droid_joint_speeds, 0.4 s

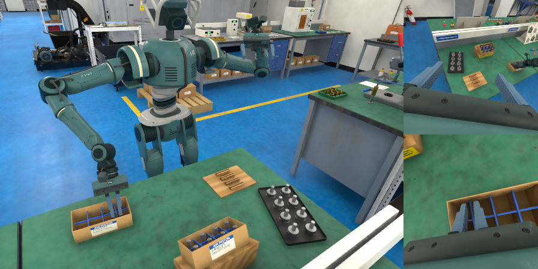R joints 43 85 -75 101 -134 34 56, 451 -500 55, 55 -13 -82, -24 -97 0, 14. L joints 61 57 -7 132 -91 88 22, 398 200 487, 68 -55 -48, -64 -76 -4, 110. Torso joints 486. Base. Camera 1081 -675 726, -66 56 -51, 63 78 4

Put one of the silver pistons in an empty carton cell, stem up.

[0.12, 0.17, 0.14, 0.18, 0.30, 0.20, -0.24, 0.73, 0.00, 0.00, 0.00, 0.00, 0.00, 0.00, 0.00, 0.00, 0.000, 0.000, 0.000, 0.000]
